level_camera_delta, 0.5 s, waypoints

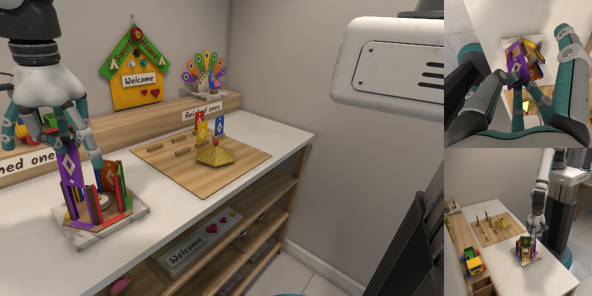R -279 221 399, -1 100 5, 21 -5 98, 1, tips 0 -6 145, 90 -29 144, 5 8 148, -6 8 148, -89 -29 145. Base. Camera 435, 3 46 89, 100 -6 0

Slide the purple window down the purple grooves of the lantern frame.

R501508500500500500499t499509495i500500500m492490492r507493495l500500500 B500500500
